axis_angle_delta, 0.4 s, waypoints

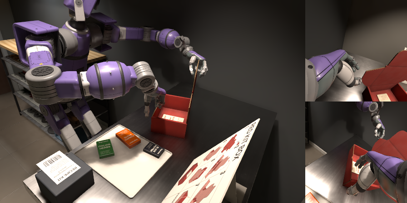R 521 -69 112, 1 0 -100, 9 100 1, 73, tips 15 2 124, 24 90 125, 6 91 125, -10 40 66. L 603 262 184, 21 -74 -64, -96 -27 0, 26, tips 15 -27 124, 24 -67 125, 6 -67 125, -10 -40 66. Base. Camera 818 -703 558, -37 78 -50, 89 46 5

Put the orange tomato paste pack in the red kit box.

right position: -5.5 -11.1 -5.3; rotation: 0.00 0.03 -1.00 14.1; gripper: 6.7; thumb: 0.0 0.3 0.0; index: 0.0 -0.1 0.0; middle: 0.0 -0.2 0.0; ring: 0.0 0.0 0.0
left position: 0.0 0.0 0.0; rotation: 0.54 0.73 0.42 0.1; thumb: 0.0 0.0 0.0; middle: 0.0 0.0 0.0; ring: 0.0 0.0 0.0
